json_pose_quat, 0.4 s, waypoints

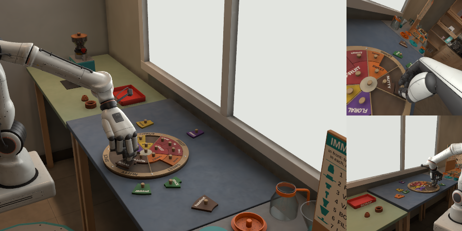R 436 -265 832, 1 0 -100, 6 -100 0, 4, tips 21 54 176, 34 79 178, 9 79 178, -14 60 82, -31 59 74. Base. Camera -122 -1614 1696, 44 78 -43, 87 -50 -1
{"arm": {"position": [0.436, -0.265, 0.832], "rotation": [0.001, -1.000, -0.030, -0.003], "gripper": 0.004, "thumb": [0.021, 0.054, 0.176], "index": [0.034, 0.079, 0.178], "middle": [0.009, 0.079, 0.178], "ring": [-0.014, 0.060, 0.082], "little": [-0.031, 0.059, 0.074]}, "base": [0.000, 0.000, 0.000]}

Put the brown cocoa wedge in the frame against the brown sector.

{"arm": {"position": [0.437, -0.266, 0.827], "gripper": 0.001, "thumb": [0.022, 0.059, 0.174], "index": [0.033, 0.076, 0.177], "middle": [0.009, 0.077, 0.177], "little": [-0.030, 0.058, 0.074]}}
